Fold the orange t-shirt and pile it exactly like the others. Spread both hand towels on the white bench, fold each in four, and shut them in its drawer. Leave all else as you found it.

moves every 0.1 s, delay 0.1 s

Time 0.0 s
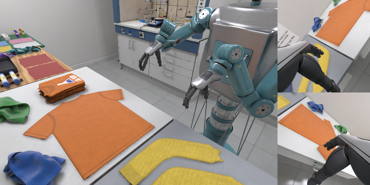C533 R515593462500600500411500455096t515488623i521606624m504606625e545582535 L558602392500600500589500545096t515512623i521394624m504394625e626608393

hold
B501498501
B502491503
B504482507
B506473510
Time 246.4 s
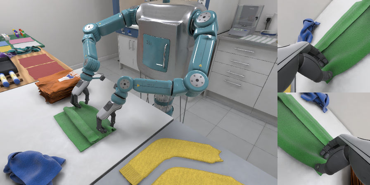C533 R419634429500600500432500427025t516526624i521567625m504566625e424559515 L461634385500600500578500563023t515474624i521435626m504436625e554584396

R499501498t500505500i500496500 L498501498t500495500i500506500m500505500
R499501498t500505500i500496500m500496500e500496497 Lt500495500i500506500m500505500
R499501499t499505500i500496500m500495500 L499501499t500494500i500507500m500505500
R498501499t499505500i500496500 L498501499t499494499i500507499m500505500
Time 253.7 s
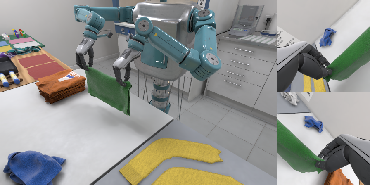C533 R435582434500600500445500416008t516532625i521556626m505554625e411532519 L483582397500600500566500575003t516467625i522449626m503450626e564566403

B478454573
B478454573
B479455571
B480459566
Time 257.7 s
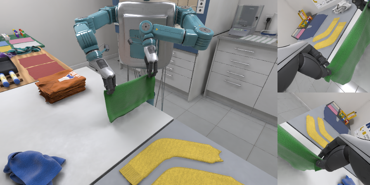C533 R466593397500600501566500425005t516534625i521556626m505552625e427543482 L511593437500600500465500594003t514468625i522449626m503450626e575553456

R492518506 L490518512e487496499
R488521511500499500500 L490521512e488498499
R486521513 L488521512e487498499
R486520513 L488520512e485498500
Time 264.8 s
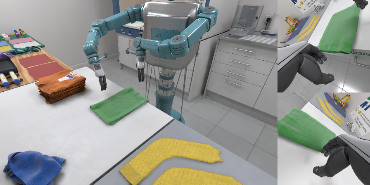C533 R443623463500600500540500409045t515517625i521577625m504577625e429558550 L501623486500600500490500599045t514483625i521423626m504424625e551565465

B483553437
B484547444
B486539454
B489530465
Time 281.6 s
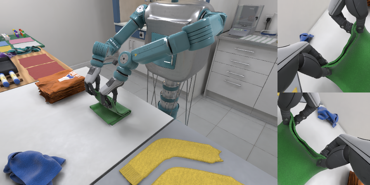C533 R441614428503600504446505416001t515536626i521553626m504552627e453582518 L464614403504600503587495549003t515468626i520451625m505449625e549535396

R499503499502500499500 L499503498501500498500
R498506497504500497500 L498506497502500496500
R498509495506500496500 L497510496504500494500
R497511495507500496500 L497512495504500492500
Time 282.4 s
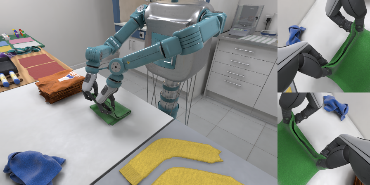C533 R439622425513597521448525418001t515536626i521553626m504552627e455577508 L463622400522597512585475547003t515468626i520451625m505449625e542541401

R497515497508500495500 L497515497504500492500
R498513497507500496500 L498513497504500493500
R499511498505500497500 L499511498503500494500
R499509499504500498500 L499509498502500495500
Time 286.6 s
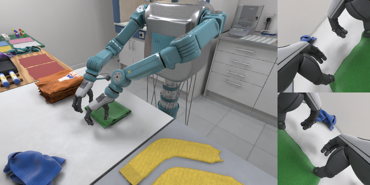C533 R429627413495600493446491416049t515515624i521578625m504579626e458581509 L451627391492600496587509549048t515485625i521422625m504421625e541549403

R500486500 L500487499
R501486501 L501487501
R501487501 L501487501
R501488501 L501488501
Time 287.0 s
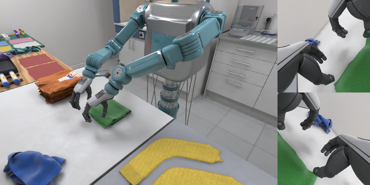C533 R428621412493599488447486417049t515515624i521578625m504579626e457580510 L450621389488599493586514548048t515485625i521422625m504421625e543546401

R501489501 L501489501
R501491502e495497503 L502491502
Re496498503
R501499501
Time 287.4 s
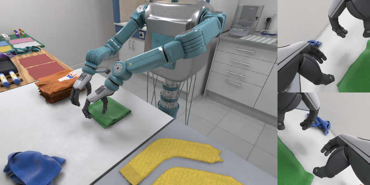C533 R428616413492599488447486417049t515515624i521578625m504579626e455579511 L450616390488599493587513548048t515485625i521422625m504421625e544543399

L500500500
hold
hold
R504500504t500495500i500506500m500505499 L504500504t500504500i500496500m500496500
R508500509t500489500i500511500m500510499 L508500508t500510500i500490500m500490500e505495496
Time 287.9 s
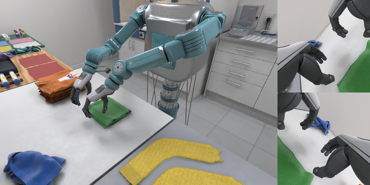C533 R429616413493599489447486417049t515515624i521579625m504579626e455579511 L451616390488599493587513548048t515485625i521421625m504421625e544543399

R510501512501500499500m500510500 L512500511501500499500t500510500i500490500m500490500
R511502514m500506500 L513502513501500498500
R513503515502500498500 L515504514501500498500
R514505517503500498500 L516505515501500498500
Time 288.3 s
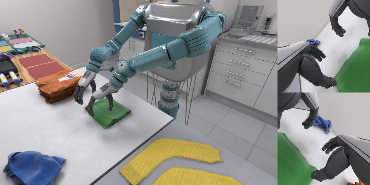C533 R433617419494599490447488416069t515505624i521589625m504589625e454582516 L455616395490599494587512549068t515495625i521411625m504411625e547542397

R515507517503500498500 L516507515502500497500
R514508516503500499500 L515509515502500497500
R512510514503500499500 L514510514502500497500e502500499
R511511511503500498500 L512511512502500497500
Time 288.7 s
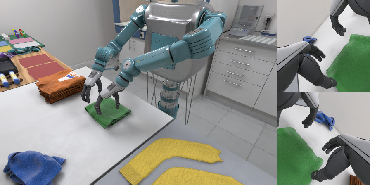C533 R439619426496600494446492416070t515504624i521589625m504589625e455586521 L462620401493600496587508549069t515495625i521411625m504411625e550542395

R509513509503500498500 L509513509502500497500
R507515507503500498500 L507516506501500497500
R505516505 L504516504501500497500
R504516503502500499500 L503515503501500498500
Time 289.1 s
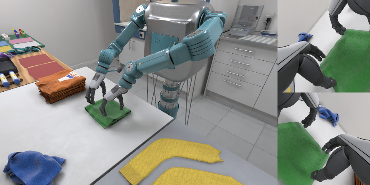C533 R443625429498600498446497416070t515504624i521589625m504589625e456588524 L466625405497600498587503549069t515495625i521411625m504411625e551544395

R502515502502500499500 L502515503501500498500
R502513501 L502513502
R501507500501500499500 L501508501501500499500
R500502500
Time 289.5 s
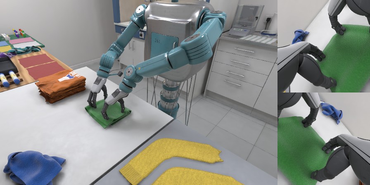C533 R444631430499600500446499416070t515504624i521589625m504589625e458590524 L467631406500600500587500549069t515495625i521411625m504411625e550547397

hold
R500501500
Lt501501500
Ri499500500 L500500500
hold
R502500501m500500501 L501500501t500501499
R503500503 L503501503
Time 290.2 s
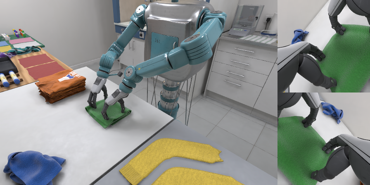C533 R444631430500600500446500416070t515504624i521589625m504589625e458590524 L467631406500600500587500549070t515496625i521411625m504411625e550548397

R504501505t501500501 L504501504
R505501505e497501506 L506500505
R506501506 L507500506
R507500507i501499501 L507500506
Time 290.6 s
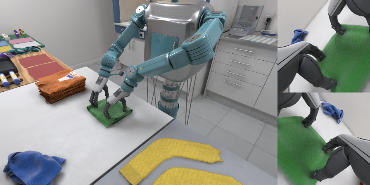C533 R446631432500600500446500416070t515505625i521590625m504589626e457590525 L469631408500600500587500549070t515496624i521411625m504411625e551548396

R507501507t500501500i500497501m500499500 L506500506t500500501e502497499
R506501506t500505500i500494500m500498499 L506501506
R505501505t500509500i500492500m500496499 L505501505
R504501503 L504501504
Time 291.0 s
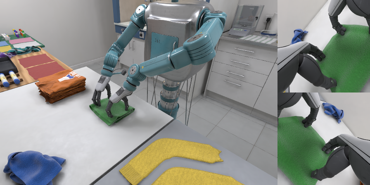C533 R449631435500600500446500416065t515507625i521586626m504588625e457591528 L472631410500600500587500549070t515496625i521411625m504411625e552547395

R502500502i500495500m500496500
Rt500503499m500496500
Rt500501499
Ri500498499m500497500
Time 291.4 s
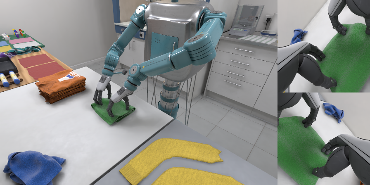C533 R450631435500600500446500416054t515513625i521581626m504584625e458592529 L472631411500600500587500549070t515496625i521411625m504411625e552548395

Ri500497500m500497500
R500501501i500499500m500498500 L501501501i499500500
R501500503t500495500i500505500m500503500 L501500504
R502500506t500490500i500510500m500509500 L502500506t501501499
R502500508t500489500i500511500m500510500 L502500508
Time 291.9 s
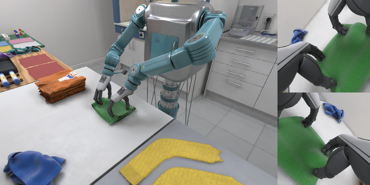C533 R450631436500600500446500416057t515511624i521582625m504584625e458592529 L473631412500600500587500549070t515496625i521411625m504411625e552548395

R502500509t500491500i500509500m500508500 L503501510
R502499511t500494500i500507500m500505500 L503500511i501500500
R503499513t500496500 L503500513
R503500514t500497500 L503500514
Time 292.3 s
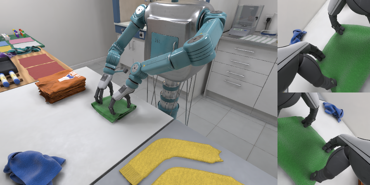C533 R451631441500600500446500416078t515501624i521593626m504594625e457593533 L474631416500600500587500549070t516496624i521410625m504411625e552548395

R503501514t500501500i500502499 L503501515t500500501
R503500514t500507500i500498500m500498500 L503501515i500501500e495500503
R503500514t501511501i500494501m500496501 L503500514
R503500513t501512500i500492501m500495500 L503500513t499500500
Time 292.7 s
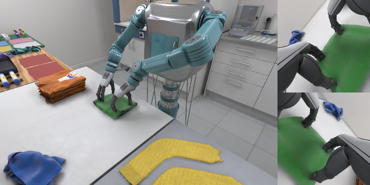C533 R452631446500600500446500416076t515503624i521594625m504594625e457593539 L475631422500600500587500549070t516496625i521411625m504411625e551549396

R502501512t500508500m500495500 L502501512
R502500510t500503500 L502501510
R501500508t499501500i500497500m500496500 L501500509
R501501507i500498499 L501500507
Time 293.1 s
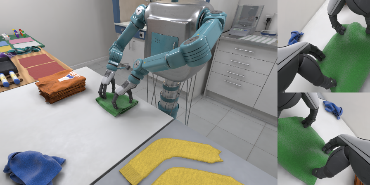C533 R453630451500600500446500416061t516512625i521587626m504589625e457594543 L476631426500600500587500549070t515496625i521411625m504411625e549550397

R501501505t500499500i500499499 L501500505
R500500503t500500499m500498500 Lt501500500
Ri500499500m500498500
hold
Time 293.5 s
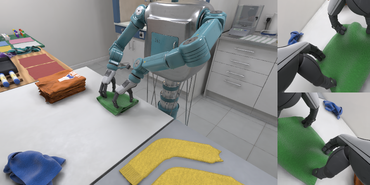C533 R454631453500600500446500416059t515512624i521586625m504586625e456594546 L477631429500600500587500549070t515496624i521411625m504411625e549550398

Rm500498500
R500499500t500502501i500498500m500498500 L500499500t500498500i500503500m500503500
R500494500t500506500i500495500m500496500 L500494500t500492500i500509500m500508500
R500488500t500511500i500493500m500495500 L500488500t500489500i500512500m500512500
R500485500t500510499i500493500m500495499 L499485500t500489500i500512500m500512500
R500486500500499500500t500509499i500493499m500495499 L500487500500501500500t500490500i500505500m500507500
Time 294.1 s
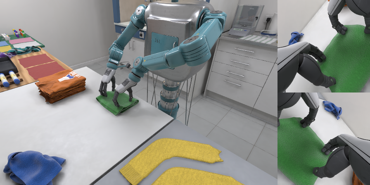C533 R454628453500600500446500416050t515517624i521581625m504582625e456593545 L477628429500600500587500549056t515489625i521419625m504418625e549549397

R499490500500494500500t500507499i500494499m500494499 L500490499500506500500t500497500i500505500m500505500e503488496
R498492499500489500500t500499501i500497500m500496501 L499492498500511500500t500497500m500504500
R496493498500486500500i500498501m500496501 L498493496500515500500t500501500i500501500m500501500
R493494498500484500500i500501501m500501501 L497493494500516500500t500495499i500503499m500502499
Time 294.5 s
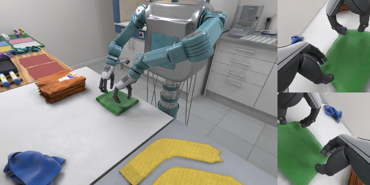C533 R453623453500600500453500412034t515525623i521573625m504575625e453591545 L476624428500600500591500542040t515482625i521426625m504426625e550544396

R493496498500486500500t500503500i500498500m500499500 L497495493500514500500t500497500i500501500m500501500
R496498499t500499500i500499500m500498500 Li500502500
R498499500500498500500 Lt500501500i500499500
R500500500 Lt500501500
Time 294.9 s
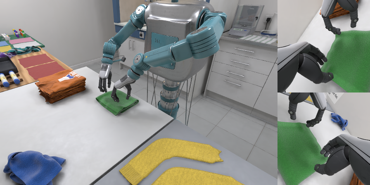C533 R451622452500600500469500405034t515524624i521572625m504574625e450587546 L475622426500600500597500525036t515479624i521428625m504428625e553541394

Lt500499500i500499500
R501500500t500504500i500496500m500496500 Lt500496500i500503500m500504500
R502500501500501500500t500505500i500495500m500495500 L502500503t500495500m500505500
R504500502500502500500i500495500m500495500 L503500505t500495500i500504500m500505500
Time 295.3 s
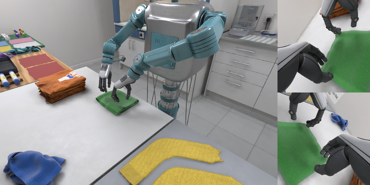C533 R451622452500600500469500405032t515523624i521571625m504571625e450587546 L476622426500600500597500525033t515477624i521429625m504430625e553541394

R506501503500503500500t500504500i500495500m500495500 L504501506t500496500i500504500m500505500
R506502503500504500500t500504500i500495500m500495500 L505502507t500496500i500504500m500505500
R507503503500505500500t500504500i500495500m500495500 L505503508t500496500i500504500m500505500
R507504503500505500500t500504500i500494500m500495500 L505503508t500496500i500504500m500505500
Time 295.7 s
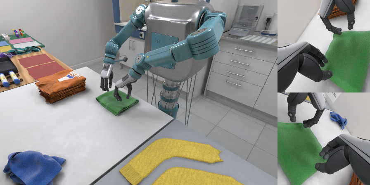C533 R453622453500600500465500406021t515529624i521564626m505564625e451589547 L477622429500600500597500525022t515472624i521434625m504436625e553542394

R507505503500506500500t500504500i500494500m500495500 L505505508t500496500i500504500m500505500
R506506503500506500500t500504500i500494500m500495500 L505506507t500496500i500504500m500505500
R505507503500505500500t500504500m500496500 L504507505t500496500i500504500
R504508502500503500500t500504500 L503507503t500496500i500504500
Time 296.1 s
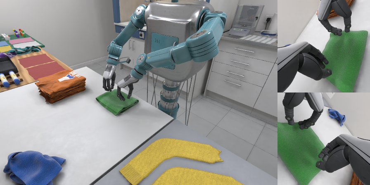C533 R456624455500600500457500410010t516533624i521557626m505558626e453591547 L479624432500600500597500525012t516467624i521438625m504442625e553544394

R503509502t500503499i500497499m500498499 L503509503t500496500i500504500
R502510502500501500500t499500500i500500499m500499500 L502509502t500499500i500501500m500501500
R501510502t499501500i500501500m499500500 L501509501t500495498i500503499m500502499
R500509501 L501509500t499500500i500500501m500501500
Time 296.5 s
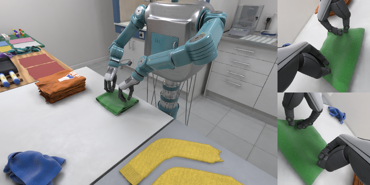C533 R457628456500600500455500411005t515536624i521555625m505556625e455593548 L480628433500600500597500525006t516464624i521442625m504444625e553547394

R500508500 L500508500t500497499i500502499m500501499
R500506500t500501500 L500507500t500494498i500504498m500502499e498502501
Lt501491497i500506498m500503499
R500501500
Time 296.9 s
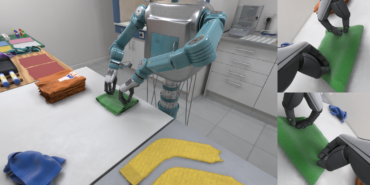C533 R457631456500600500455500411005t515537624i521557625m504556625e456594549 L481631433500600500597500525000t516459623i521445624m504446624e553549395

Rm501500500
hold
Ri500499500
R501500505 L501500505t500498500i500502499
R502500512 L502500512t500499500i500501499
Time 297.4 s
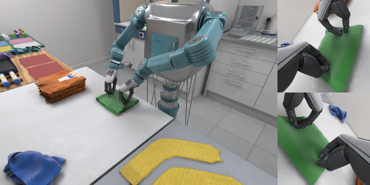C533 R457631456500600500455500411004t515537624i521556625m505556625e456594549 L481631433500600500597500525000t516457622i521446624m504447624e553549395

R503501517 L502500517
R503501519 L501500518t500501500i499500500m500499500
R502500519 L501500518t500501501
R502500520t501500500i501500500 L502500519
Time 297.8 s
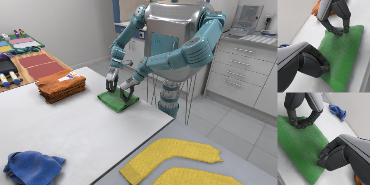C533 R458631463500600500455500411004t515537624i521556625m505556625e456593555 L481631440500600500597500525000t515457623i521446624m504447624e551551396

R502500521m499500500 L501501520i500501500
R501501521 L500501520m500500501e489504509
R500501521 L499500521t500501500i501500500e487503510
R498500522 L498500521t500502500e487504511
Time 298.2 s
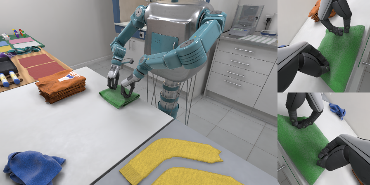C533 R459631471500600500455500411004t516538624i522556626m504556625e456591564 L482631448500600500597500525000t515458623i521446624m504447624e547553400

R497500522t499500501i499500500 L496500521e487506511
R495500521 L494500521i500499501e486505513
R492501520t499500500 L492500520t500502501
R490501520 L490500518
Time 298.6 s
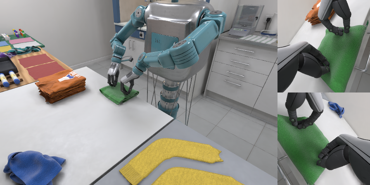C533 R458631480500600500455500411004t515538625i521556626m504556625e455587573 L480631457500600500597500525000t515459623i521445625m504447625e541555404

R488501519 L488501518
R487500518m501500500 L486501518
R486500518t500499500 L485500518
R485500518 L485500518e485501517
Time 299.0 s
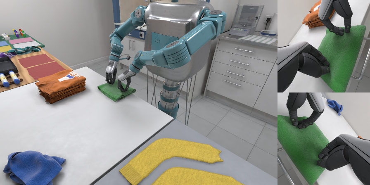C533 R453631488500600500455500411004t515538624i521556626m504556625e454579582 L475631465500600500597500525000t515460624i521445625m504447625e536557411

R485501518 L485500518e488505517
R485500517t499499500 L485500517e492513516
R485500517 L485500517e495518516
R485501517 L485500516e496518517
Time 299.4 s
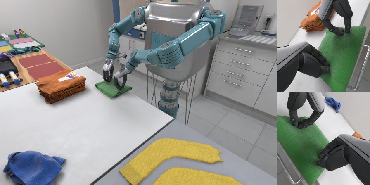C533 R447631496500600500455500411004t515537624i521556626m505556625e452571589 L469631472500600500597500525000t515460624i521445625m504447625e531560418

R485500517 L485500516e497517518
R486500516m499500500 L486501516e497517519
R486501515 L486501515e497517519
R486501515 L486500514e498516519
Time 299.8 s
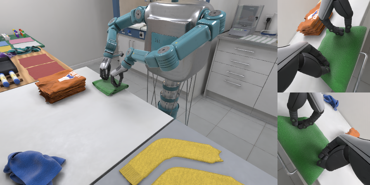C533 R440631503500600500455500411005t515537624i521556626m504556625e451561594 L462631479500600500597499525000t515460624i521445625m504447625e529567425

R487500514 L487500514e498514519
R487500514t500501500 L487500514e498513520
R487501513m501500500 L488501513e499513520
R488500513 L488501513e499512520
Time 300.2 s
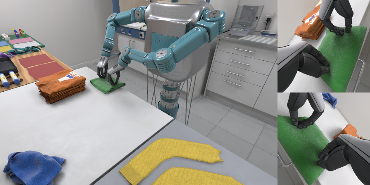C533 R435631509500600500455500411004t515537624i521556626m504556625e450554596 L457631485501600500597499525000t515460624i521445625m504447625e528573434

R492500509 L491500509e500508515
R496500504 L496500504
hold
R500501500
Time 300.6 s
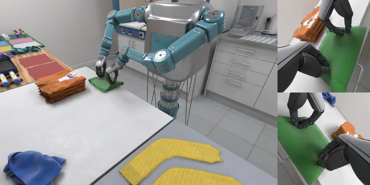C533 R432631512500600500455500411004t515538624i521556626m505556625e450549598 L454631488500600500597500525000t515460624i521445625m504447625e528576440

hold
hold
Rm499500500
Rt500499500i501500499 L500501499
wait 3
R500494500i500500501 L500494500e501502500
R500487500 L500488500e500501499
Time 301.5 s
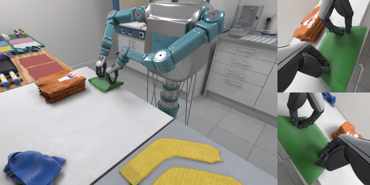C533 R432631512500600500455500411004t515537624i522556625m504556625e450549598 L454631488500600500597500525000t515460624i521445625m504447625e528577440

R500484500 L500485500
R500484500i499500500 L500484500t500502500i500499500m500497500
R500484500 L500484500
R500485500 L499484500
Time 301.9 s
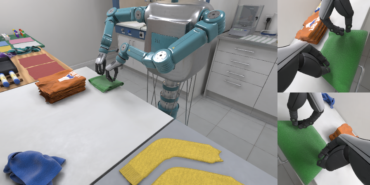C533 R432625512500600500455500411005t515537624i522556626m504556625e449544598 L454626488500600500597500525000t515461624i521445625m504446625e528576439

R500491499 L499490500
hold
R500500500
hold
